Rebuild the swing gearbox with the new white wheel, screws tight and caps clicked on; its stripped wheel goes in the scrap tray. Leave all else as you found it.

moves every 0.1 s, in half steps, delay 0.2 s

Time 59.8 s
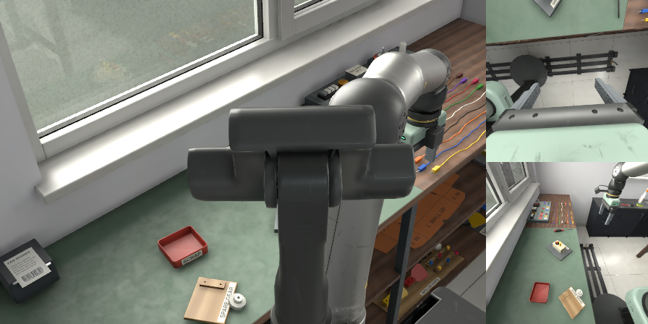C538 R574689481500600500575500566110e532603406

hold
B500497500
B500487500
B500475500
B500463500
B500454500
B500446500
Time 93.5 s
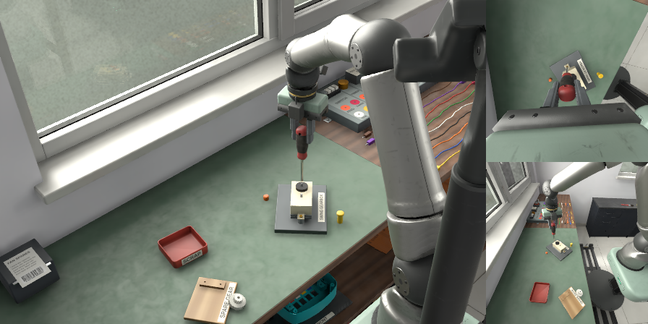C538 R524710543501600502590500456029e549610465

R498506501500400500500e526502511
R498506501500390500500
R498506501500390500500
R497506499500390500500
R499506498500390500500
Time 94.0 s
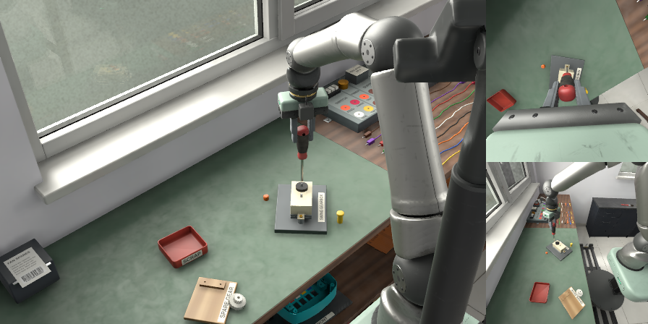C538 R524710543499600502590500544029e556611467

R499506498500390500500
R500506500500390500500
R500506500500390500500
R499506498500390500500e531510517
R499506498500390500500
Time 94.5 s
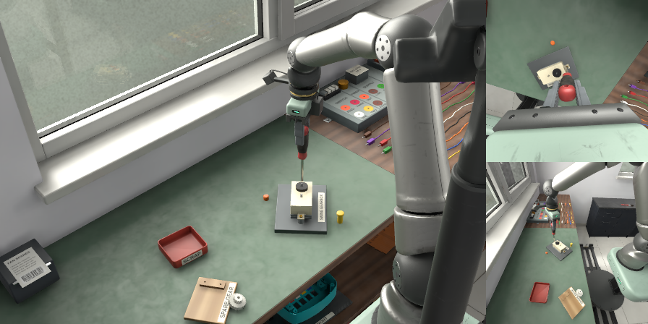C538 R523710542498600500507500600029e562612470

R502506499500390500500
R502506499501390502500
R502506499500390500500
R500506500500390500500
R502506499500394500500
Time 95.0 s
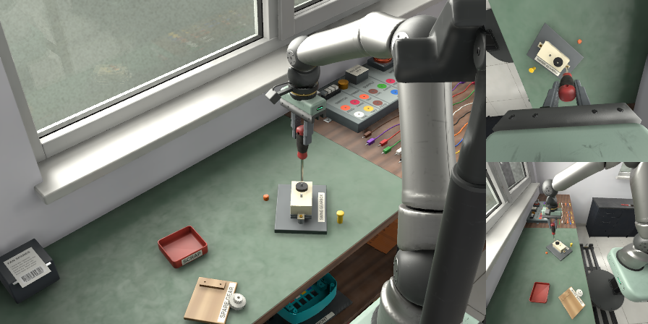C538 R523710542498600498423500564029e569614474

R502506499498412501500
R500506500498436501500
R500506500500466500500
R500506500500488500500
hold
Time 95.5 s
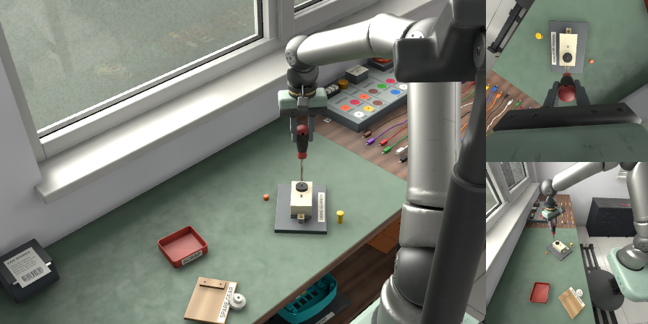C538 R524710542500600498401500490029e574617477

hold
R500498500500508500500
R500492500500520500500
R500490500500538500500
R498496501500554500500
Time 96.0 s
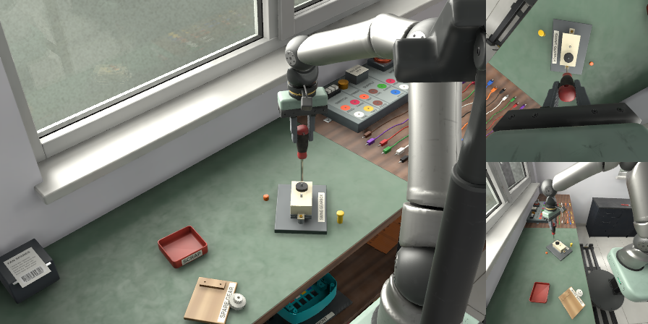C538 R524709542500600497400500495029e574616476

R499500503500578500500
R500500500500600500500
R500498500500608500500
R500498500500610500500
R500500500500612500500e481490486
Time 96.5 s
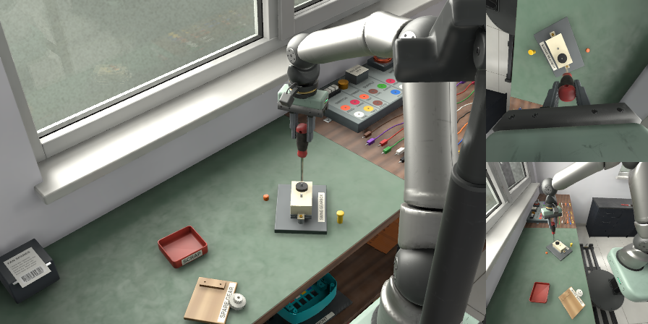C538 R523709542498600498420500560029e568614473

R500500500500612500500
R500500500500610500500
R500498500499610498500
R501500502499610498500
R499500503500612500500
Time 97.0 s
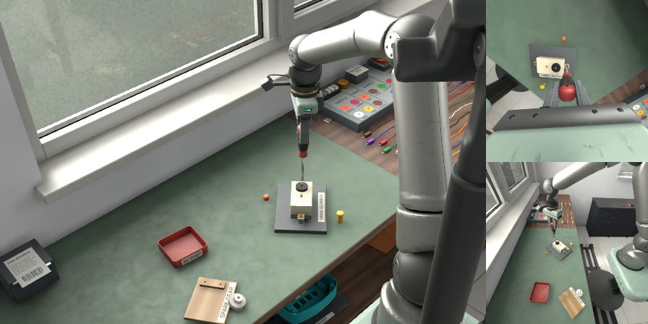C538 R523709542497600500514500599029e562611469

R500498500500612500500
R502498499500610500500
R500500500500610500500
R500500500500610500500
R500500500500610500500
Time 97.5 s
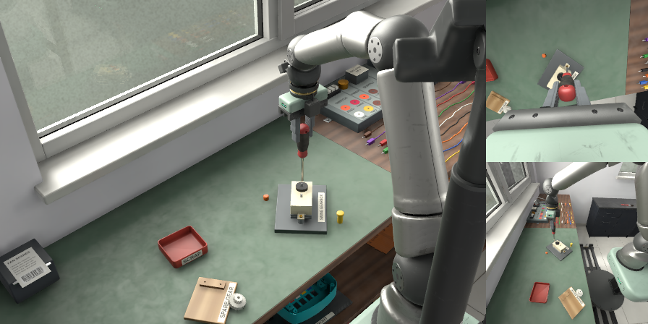C538 R524708542499600502597500525029e554610466

R500500500500610500500
R500500500500612500500e481500497
R502500499500612500500
R502500499500612500500
R499500498500606500500
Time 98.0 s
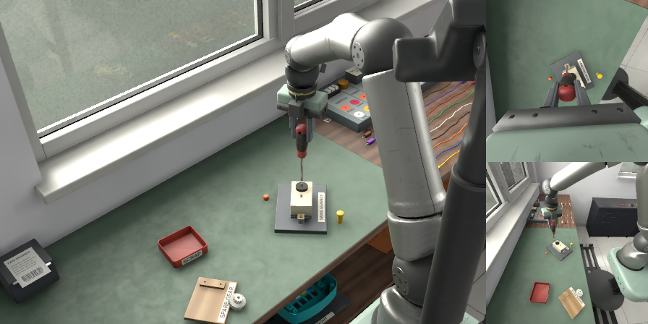C538 R524709542501600502576500435029e548610464

R500500500500588500500
R500500500500564500500
R500500500500534500500
hold
hold
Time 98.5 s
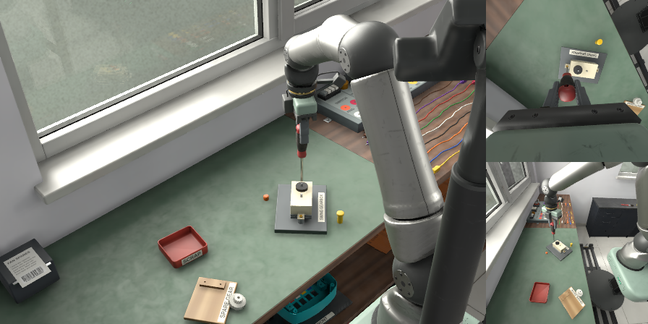C538 R524709542502600500505500400029e544611463

hold
R502500499
R504502500
R503506501
R500510500500498500500
R500506500500476500500
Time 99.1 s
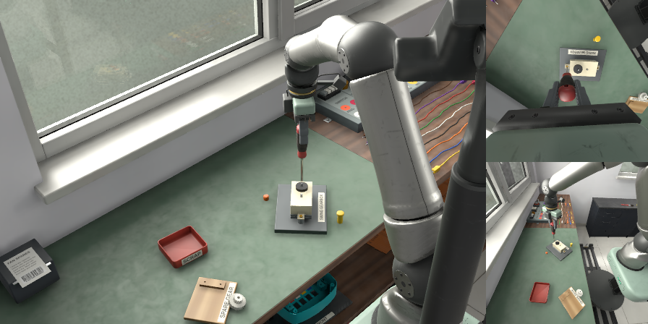C538 R524709542502600500503500400029e544611464

R502504499502448499500
R501504502499420498500
R501504502499398498500
R503504501500388500500
R502504499500386500500
